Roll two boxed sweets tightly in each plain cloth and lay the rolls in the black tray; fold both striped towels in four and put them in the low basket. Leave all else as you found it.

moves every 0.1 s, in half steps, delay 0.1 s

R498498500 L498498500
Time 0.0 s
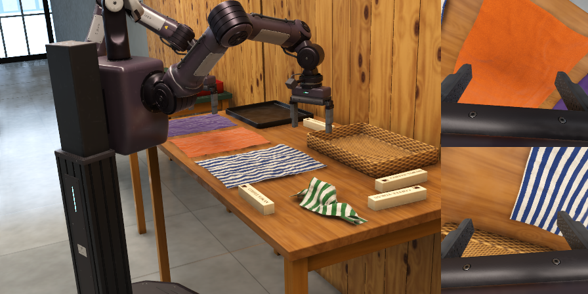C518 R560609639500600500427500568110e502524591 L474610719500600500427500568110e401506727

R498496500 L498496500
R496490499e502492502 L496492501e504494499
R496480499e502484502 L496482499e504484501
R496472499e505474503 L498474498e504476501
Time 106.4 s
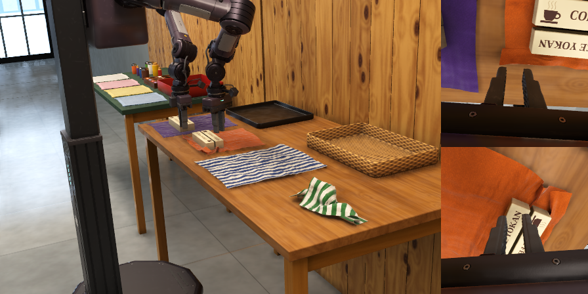C518 R488629714500600500437500422019e508523653 L453631746500600500538500408021e441517805

R487496484500472500503
R487496486500472500500
R487498486500472500500
R485500484500472500500
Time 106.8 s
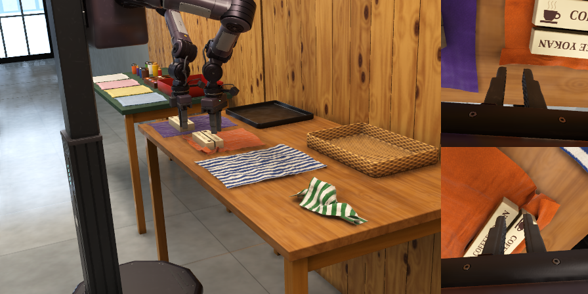C518 R485628711500600500457500410022e509521651 L453631746500600500538500408021e441517805

R485500484500472500500
R485500484500470500500
R483502485500470500500
R483504485500468500500e503492504
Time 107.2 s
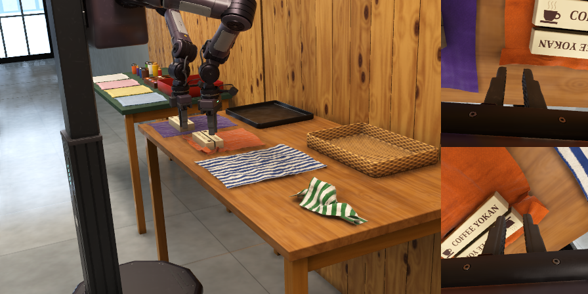C518 R482628708500600500478500402022e509520650 L453631746500600500538500408021e441517805

R483504485500468500500e505490503
R483502485500468500500
R481502485500468500500
R483504485500470500500
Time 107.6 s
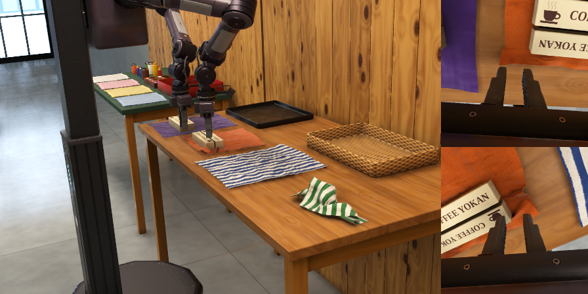C518 R479629704500600500502500400022e510519650 L453631746500600500538500408021e441517805

R483504487500472500500
R483504487500474500500
R484504489500474500500
R486504488500476500500
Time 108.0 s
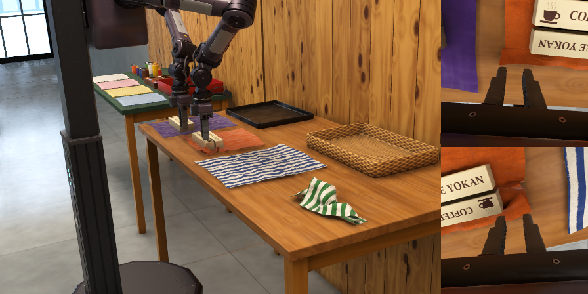C518 R476630701500600500524500403022e510518650 L453631746500600500538500408021e441517805

R488502490502480500500
hold
R495500497500496500500
hold
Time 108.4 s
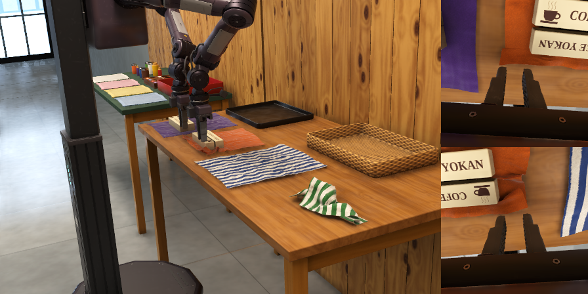C518 R474631699500600500538500407022e510518649 L453631746500600500538500408021e441517805

hold
R498512500 L500512500e496512499
R498526502e494520501 L500526500e488530500
R498532500e489532494 L500532500e489532498
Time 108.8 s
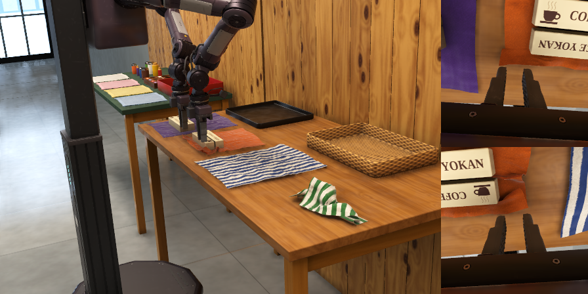C518 R473632699500600500538500408022e510519650 L454632746500600500538500408021e440518805

R498530500e491528496 L500530500
R498524498e494518501 L500522498
R498516500 L498516498
R498514498 L498514498
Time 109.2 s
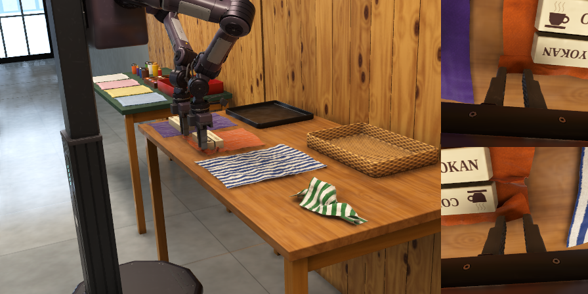C518 R473639700500600500538500408022e508524649 L454639746500600500538500408021e439524804

R496512499 L498512498
R496510499 L496508499
R496508499 L496506501
L496504501
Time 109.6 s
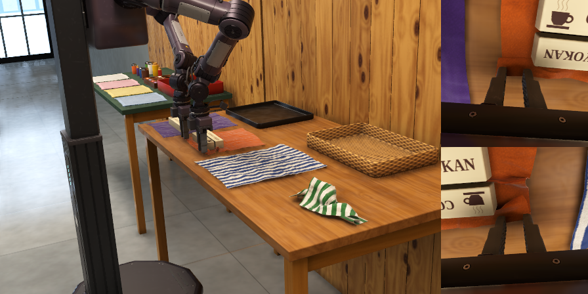C518 R473642700500600500538500408022e507526650 L454642746500600500538500408021e439525803

hold
hold
R496500499 L498500498
R495502497 L493502497
R491502496 L491502496
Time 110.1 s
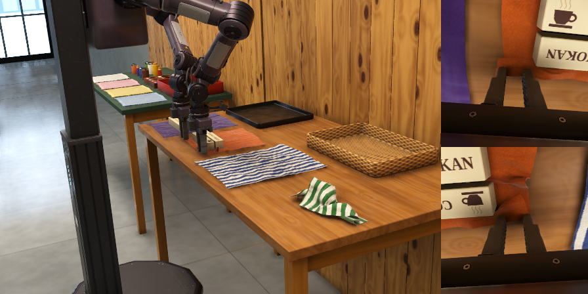C518 R473642699500600500538500408022e507527650 L453642746500600500538500408021e439526803

R489500496 L489500496
R489500496 L489500494
R489500496 L487500494e491510504
R487500494 L487500496e485516505
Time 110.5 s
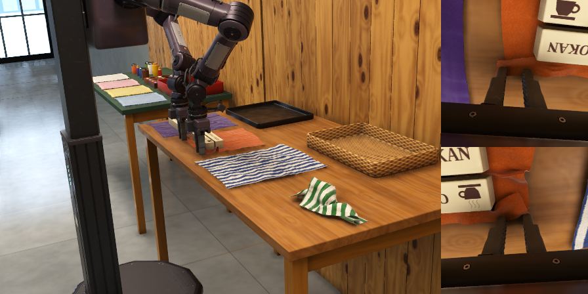C518 R471643698500600500538500408022e507527650 L451643745500600500538500408021e439527803

R487500496 L487500496e485514505
R489500496 L489500496e492510501
R491500496 L489500496
R491500496 L491500496
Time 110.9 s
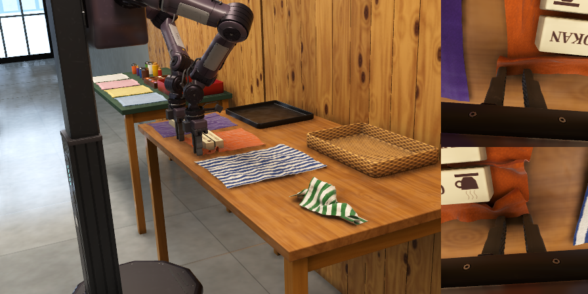C518 R469643698500600500538500408022e506528650 L449643744500600500538500408021e436529804

R491500496 L491502496
R491502498 L491502496
R491502498e495510493 L491502498
Re494510491
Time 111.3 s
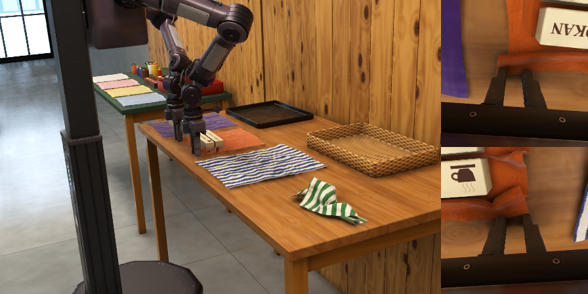C518 R467643697500600500538500408022e506529650 L447643743500600500538500408021e435530804

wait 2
L498502500
hold
R500498498
R500494498
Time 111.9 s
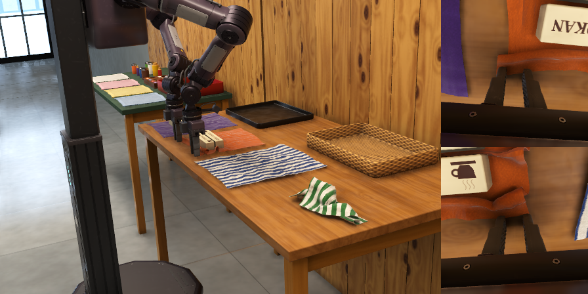C518 R467643697500600500538500408022e505530648 L447643743500600500538500408021e435530804

R504492501
R509494504
R509500504
R505502503
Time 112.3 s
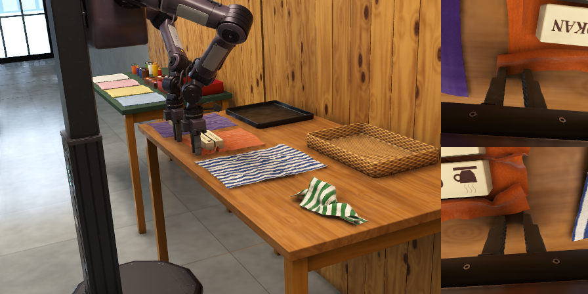C518 R468642697500600500538500408022e506529648 L447643743500600500538500408021e435530804

R498504500
R496504499
R496504499
R498502500
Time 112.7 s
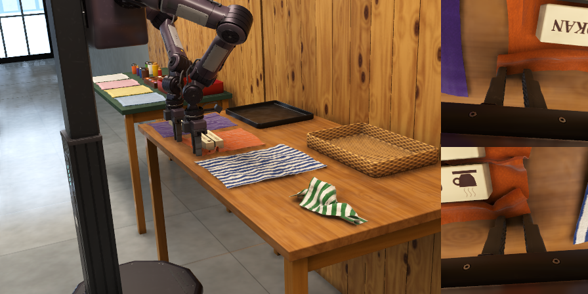C518 R468643697500600500538500408022e506529648 L447643743500600500538500408021e435530804

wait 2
R496502503500500500497 L500502498500500500497
R497502505 L499502496
R497502505 L499502494
R496502503 L501502496
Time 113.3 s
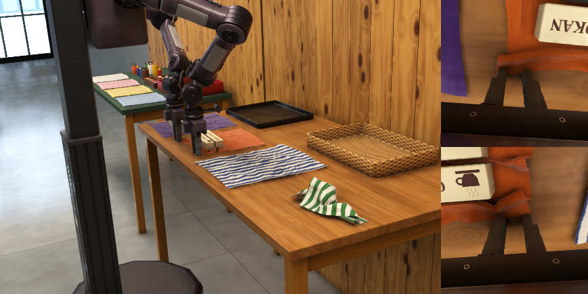C518 R468643698500600500538500408022e506530649 L447643742500600500538500408021e436530803

R496502503 L501502496
R496502503500502500497 L501502496500500500497
R496502503 L501502496
R496502503500500500497 L501502496500500500497
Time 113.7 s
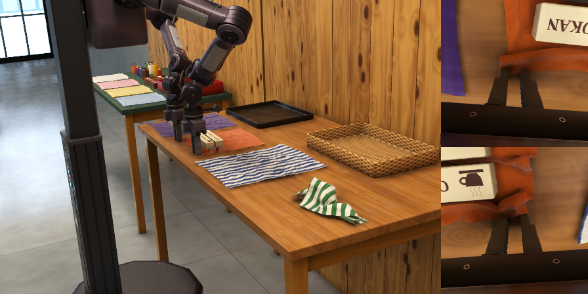C518 R468643699500600500538500407016e505530649 L448643742500600500538500408015e436531802

L499502496
R498502500500500500497 L500502498498500500497
hold
R498502498500500500497 L500502498500500500497
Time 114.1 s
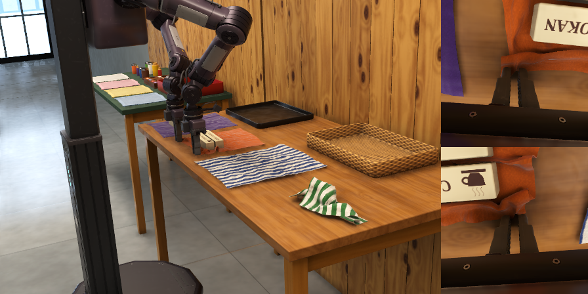C518 R467643699500600500538500408010e505530650 L448643741500600500538500408009e436531802

hold
R498502498500500500497 L500502498500500500497
hold
L498502498
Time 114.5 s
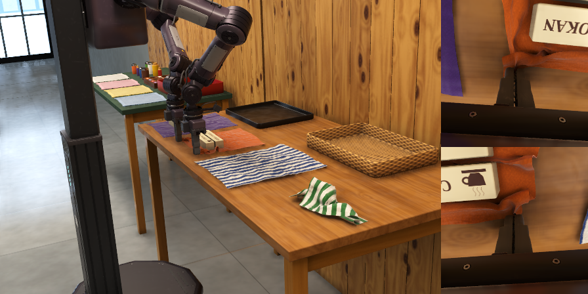C518 R467643699500600500538500408001e505530650 L448643741500600500538500408002e437531802

hold
hold
L498502500500502500507
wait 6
R500496498 L498496500
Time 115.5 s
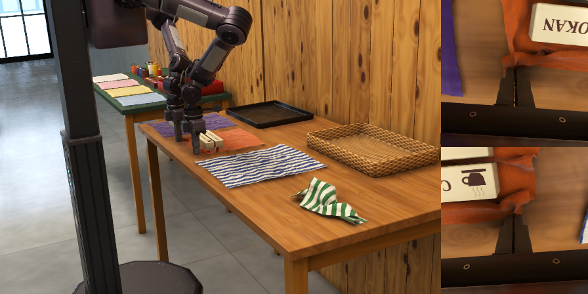C518 R467643699500600501538500408001e505530650 L448643741500600500538500407002e437531802

R500488498 L500490500
R500482500 L502484500
R500480498 L502480500
R502478500 L502478502
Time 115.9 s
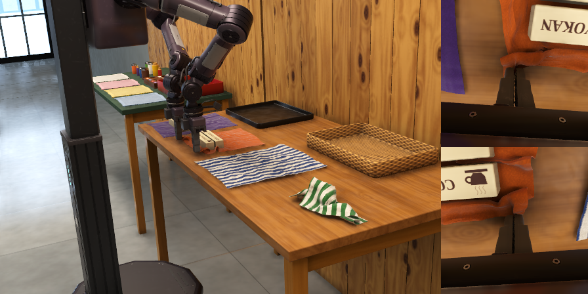C518 R468641699500600500538500408001e506529649 L448641741500600500538500407002e437530803

R502476502 L505476503
R502476502 L507478503
R502480502 L507480503
R500488500 L502488502
